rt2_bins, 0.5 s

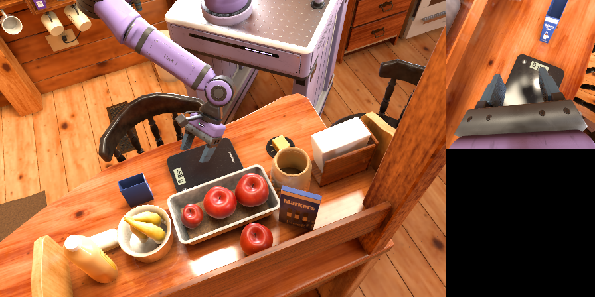R 845 109 151, 67 -18 -72, -24 -97 1, 62. Camera 1341 506 1062, -48 -30 -82, -42 91 -8

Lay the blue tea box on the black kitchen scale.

0 186 70 131 129 126 58 88
